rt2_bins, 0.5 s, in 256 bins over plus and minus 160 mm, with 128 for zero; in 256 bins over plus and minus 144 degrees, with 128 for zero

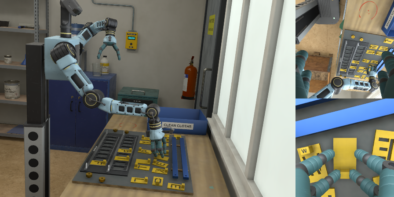R 584 -416 37, 23 -9 -97, -39 -92 0, 30, tips 19 -23 131, 19 23 131, -19 14 129, -19 -14 129. L 302 140 444, -1 -34 -94, 100 0 -1, 112, tips 19 66 131, 19 -66 131, -19 -66 131, -19 66 131. Base. Camera 330 -1806 652, 12 97 -23, 99 -10 7

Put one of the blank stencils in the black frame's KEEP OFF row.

0 115 130 155 128 128 138 187 128 128 128 128 128 128 128 128 128 128 128 128 128 128 128 128 128 128 0 128 128 128 128 128 128 128 128 128 128 128 128 128 128 128
